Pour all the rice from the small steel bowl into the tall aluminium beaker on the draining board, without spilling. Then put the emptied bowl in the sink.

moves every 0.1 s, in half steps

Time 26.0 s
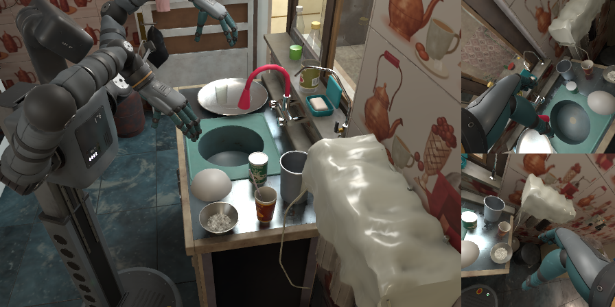C540 R461643444500600500595500470096t515488623i521606624m504606625r487607622l472604602e420589385 L483626537500600500405500530096t515512623i521394624m504394625r487393622l472396602e403608551

R496500499 L496498499r500501500
L494504499t500494501i500506501m500506500r500506500l500504502
L492512501500498500500t500489501i500511501m500512500r500512500l500509504
L484524504498496500500t500488501i500512501m500512500r500512500
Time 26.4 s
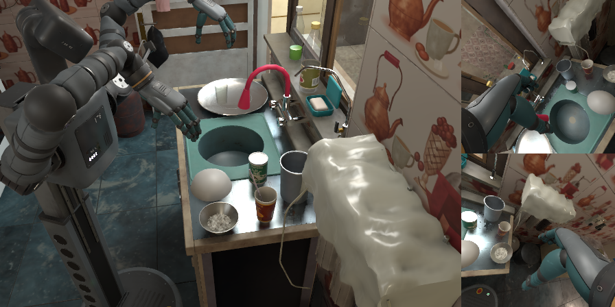C540 R461643444500600500595500470096t515488623i521606624m504606625r487607622l472604602e420589385 L482628538500600500404500529086t515504624i521403626m504402625r488402622l472402605e402609552

L477536507496494502500t500487500i500512500m500512500r500512500l500504502
L469552512496492502500t500488500i500511500m500512500r500512500l501506503
R498498498 L464568515495490505500t500488500i500511500m500512500r500512500l501510503
L458580517493490505500t500487500i500511500m500512500r500512500l500515502e446532501
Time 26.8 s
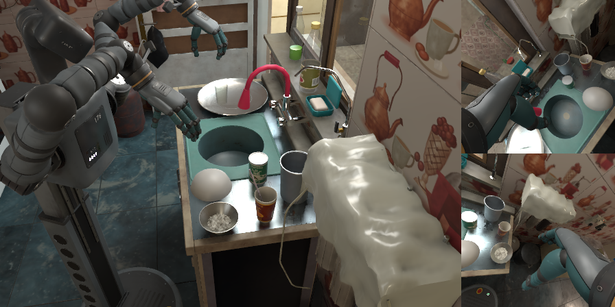C540 R461643444500600500595500470096t515488623i521606624m504606625r487607622l472604602e420589385 L476641541497600495403498523057t515489624i521417626m504417625r488417622l473412609e394616553

L452588518493488505500t500489500i500511500m500512500r500512500l500514501
L452592516493486505500t500490500i500512500m500512500r500512500l500511500
L457592511493486507500t500491500i500513500m500512500r500512500l500512500e457548497
L468586500491484507500t500491500i500506500m500505500r500505500l500511500e468544498
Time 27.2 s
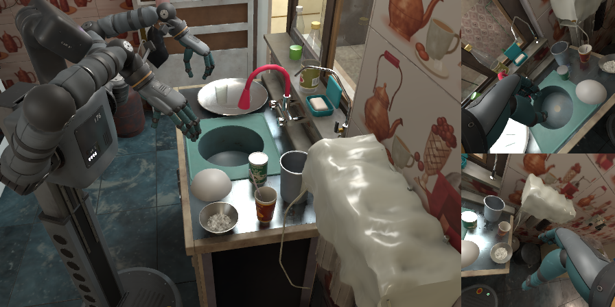C540 R461643444500600500595500470096t515488623i521606624m504606625r487607622l472604602e420590385 L466661543494599488401495513029t515477625i521433626m504432625r488432622l472428609e382624552

L480580484489482507500t500495500i500506500m500505500r500505500l500505500e475516493
L492572467489480509500t500496500m500503500l500503500e491496495
L504566449489476509500t500497499i500504499m500502499
L518558433487474510500t501485496i500509498m500505499
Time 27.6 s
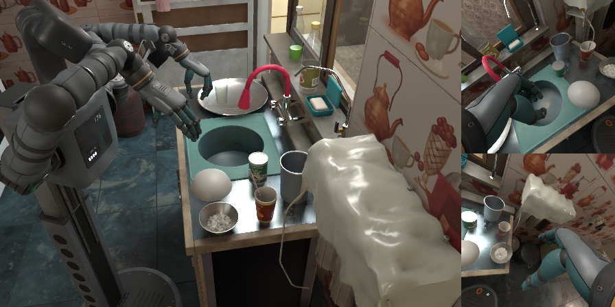C540 R461643444500600500595500470096t515488623i521606624m504606625r487607622l472604602e420590385 L466677535490597478401489497019t515471624i521437625m504435625r488435622l472433609e380625551

L528552422485474510500t500497499i500502499m500501499l500501500
L534550415483472510500t501491498i500504499m500503500
L535550413483472510500t499506502i500495501m500498501
L535548411483472510500m500499501
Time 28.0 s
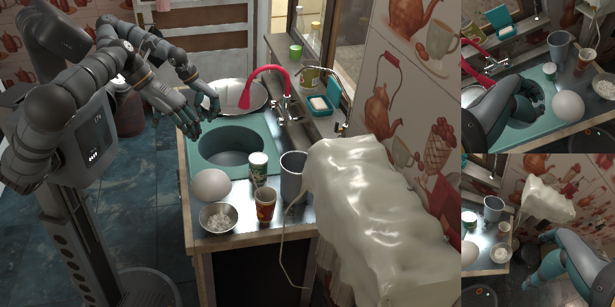C540 R461643444500600500595500470096t515488623i521606624m504606625r487607622l472604602e420590385 L473687518488593466404481482009t516464623i521441624m504438625r488435622l472434609e395620555

R496500499 L535548411483470510500
L533550411483470510500
L533550411483470510500
L535548413483470510500
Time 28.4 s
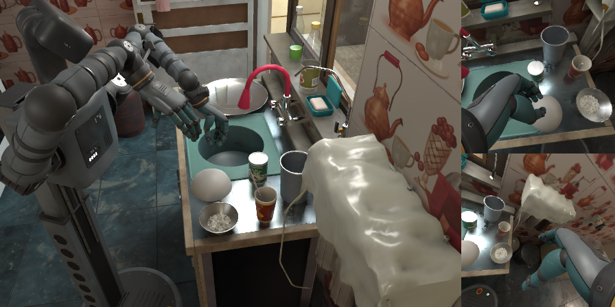C540 R461643444500600500595500470096t515488623i521606624m504606625r487607622l472604602e420590385 L482700496489586450413468463018t515469624i521437625m504436625r488435622l472434609e418630559

L535548413483470510500
L533552411483470510500
L533554411483470512500
L530552418485472510500
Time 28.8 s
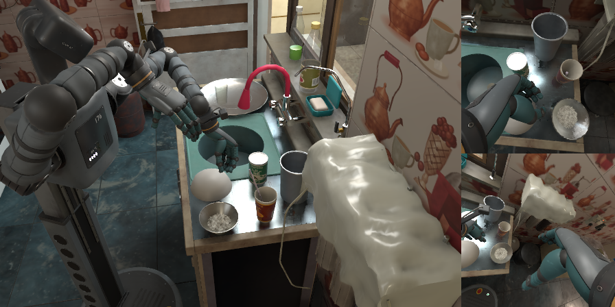C540 R461643443500600500595500470096t515488623i521606624m504606625r487607622l472604602e420590385 L490711476494578438426455450018t515469624i521437625m504436625r488435622l472434609e439649552

L525550426487476508500
L521544439489480507500
L516536452491484505500
L512528466493488505500
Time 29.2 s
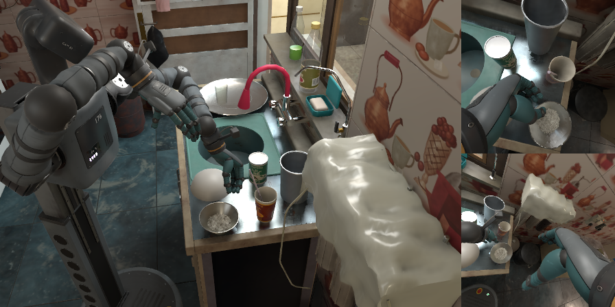C540 R461643443500600500595500470096t515488623i521606624m504606625r487607622l472604602e420589385 L495720464499573432436447444018t515470624i521437625m504436625r488435622l472434609e450661543

L507518477496492502500
L502508488498496500500
hold
hold
hold
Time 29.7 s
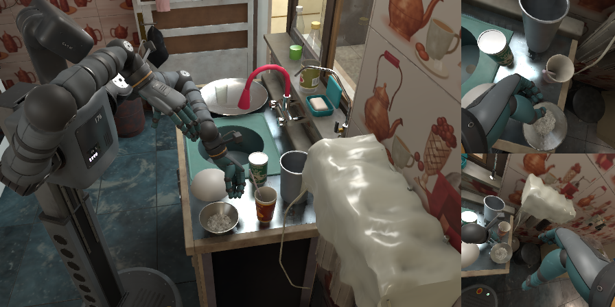C540 R461643444500600500595500470096t515488623i521606624m504606625r487607622l472604602e420589386 L496722461500572430438446444018t515470624i521437625m504436625r488435622l472434609e451664540

hold
hold
L496498499
hold
L496498499
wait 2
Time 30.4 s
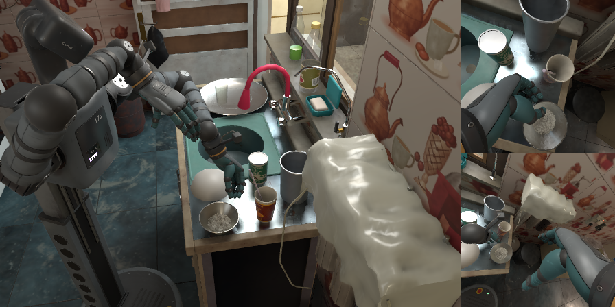C540 R461643444500600500595500470096t515488623i521606624m504606625r487607622l472604602e420589385 L496722461500572430438446444018t515470624i521437625m504436625r488435622l472434609e451664540

L498508498
L498518496
L498532496e505508491
L498542496
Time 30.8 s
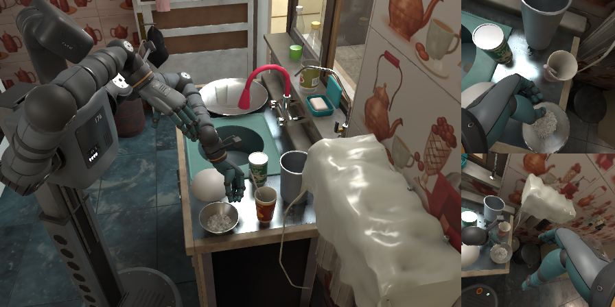C540 R461643444500600500595500470096t515488623i521606624m504606625r487607622l472604602e420589385 L496727461500572430438446444018t515470624i521437625m504436625r488435622l472434609e451665539

L495542493
L487540490
L484532488
L484524488
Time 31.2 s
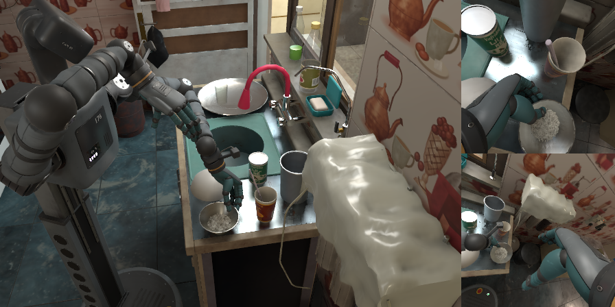C540 R461643444500600500595500470096t515488623i521606624m504606625r487607622l472604602e420589385 L494735459500572430438445444018t515470624i521437625m504436625r488435622l472434609e451670537

L487516490
L491510493
L493504495
hold
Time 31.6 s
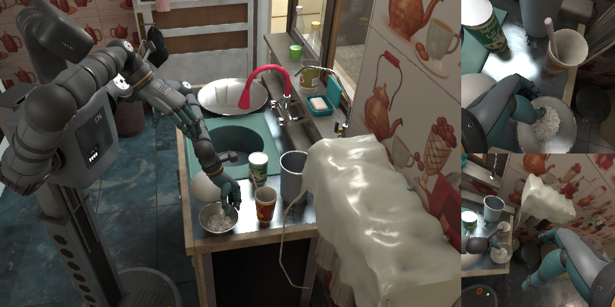C540 R461643444500600500595500470096t515488623i521606624m504606625r487607622l472604602e420589386 L493738457500572430438446444018t515470624i521437625m504436625r488435622l472434609e451672536

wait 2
Lt500495500i500505500m500505500r500505500l500505500
hold
Lt500495500i500505500m500505500r500505500l500506500
Lt500496500i500505500m500505500r500505500l500506500
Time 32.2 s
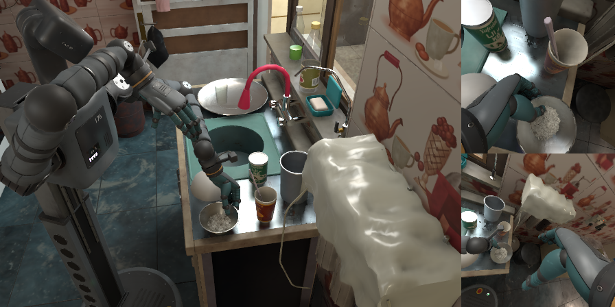C540 R461643444500600500595500470096t515488623i521606624m504606625r487607622l472604602e420589386 L493738457500572430438446444009t515465624i521441625m504441625r488440622l472439609e451672536

Lt500496500i500505500m500505500r500505500l500506500
Lt500496500i500505500m500501500r500505500l500506500
Lt500496500i500506500r500506500
Lt500496500i500502500m500499499
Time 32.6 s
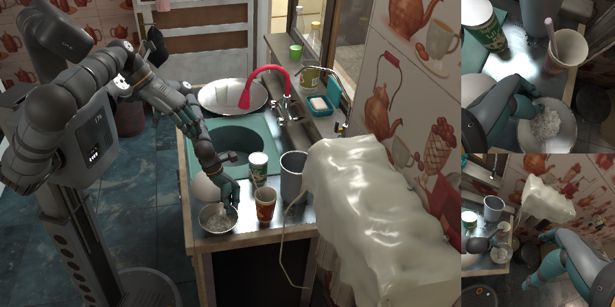C540 R461643444500600500595500470096t515488623i521606624m504606625r487607622l472604602e420589386 L493738458500572430438446443001t515461624i521446626m504443626r487446622l472446609e451672536

Lt501494498i500505498m500504499r500505500l500504500
Lt503480491i499513494m500508497
Lt505466481i498518490m501511495
Lt506462477i498519489m501509495
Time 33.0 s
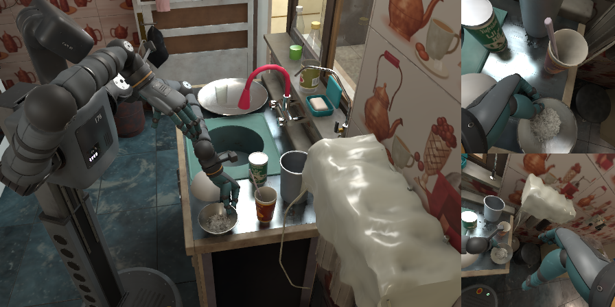C540 R461643444500600500595500470096t515488623i521606624m504606625r487607622l472604602e420589386 L493738458500572430438446444000t515459624i522449626m504447625r487451622l472450610e451672536

Lt505465481i497520490m501510496r501506497l501501500
L498494500t504474488i497517493m500509497r501506497
L498488500i498518492
L498476500t504471485i496519491m500510495r501504498
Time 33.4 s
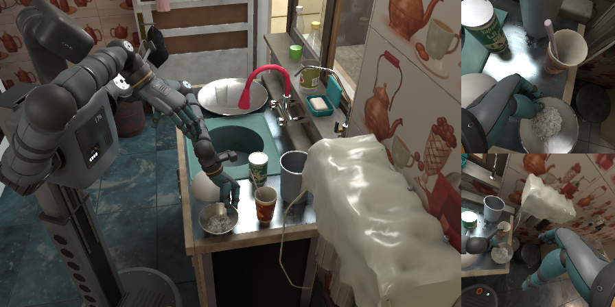C540 R461643444500600500595500470096t515488623i521606624m504606625r487607622l472604602e420589386 L493737458500572431438446443000t516459624i526449626m504447625r487453621l473450610e451671536

L498460502500498500500t503472487i494515493m500507496r501503499l500501500
L499442508502494498500t504470485i497517492m500508495
L498426516504490498500t504472486m501508496r500502499
L495414523505488495500t505469484i497519491m501509495
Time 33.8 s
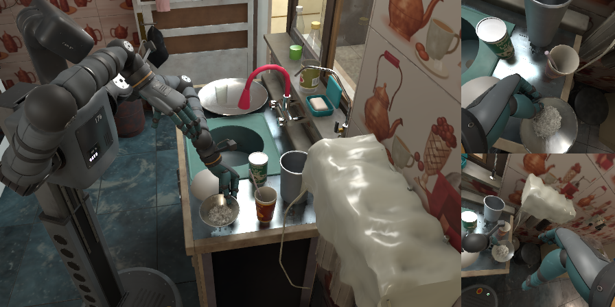C540 R461643444500600500595500470096t515488623i521606624m504606625r487607622l472604602e420589386 L493725460504573432440448440000t514458624i518447626m503447625r488453621l473451610e451667539

L496408529507484495500t507466481i501521490m501510495r501503499e502458518
L496406533507482495500t507463478i501523488m501511494r501503499
L498404534507480495500i498523488
L497404537507480495500
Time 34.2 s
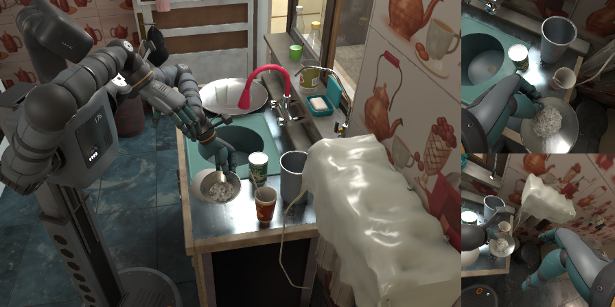C540 R461643444500600500595500470096t515488623i521606624m504606625r487607622l472604602e420589386 L493705468516577438447454429000t514458624i521448626m504447625r488453621l473451610e451658542

L499404536509480493500m500512494
L505412538509480493500
L515426538509478493500
L528444543509476493500
